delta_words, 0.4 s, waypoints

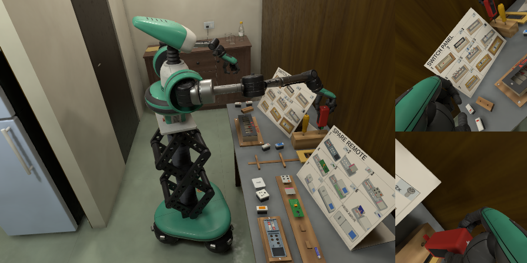R 578 780 1234, -1 97 -26, 99 5 14, 35, tips 23 18 124, 23 69 125, 6 67 125, -10 43 55, -22 42 51. L 145 712 1669, -1 100 -1, -99 -1 17, 7, tips 17 -31 106, 18 -63 108, 7 -43 74, -10 -40 66, -21 -39 60. Base. Camera 993, -6 56 83, 99 10 0

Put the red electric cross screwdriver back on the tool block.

R down 6 tipaway 1 cw 1 open 4t500499500i500502500m500502500r500499500l500500500 L left 1 open 1t500500500i500500500m500500500r500500499l500500500 B500500500
